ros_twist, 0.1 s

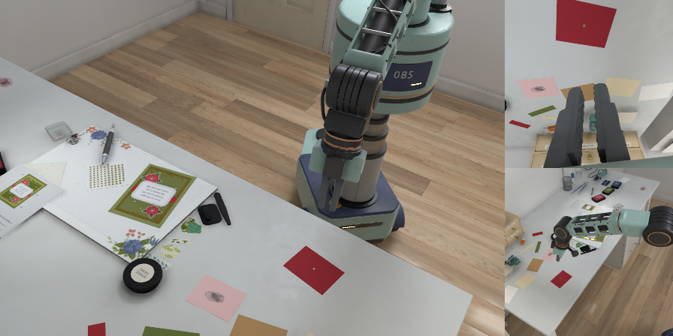R 732 -427 160, 23 -14 -96, 52 86 0, 10. Camera 1307 -684 779, -75 15 -65, 17 98 4

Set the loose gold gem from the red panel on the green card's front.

twist: {linear: {x: 0.008, y: -0.004, z: -0.094}, angular: {x: 0.00, y: 0.00, z: 0.00}}
gripper: {position: 0.010}
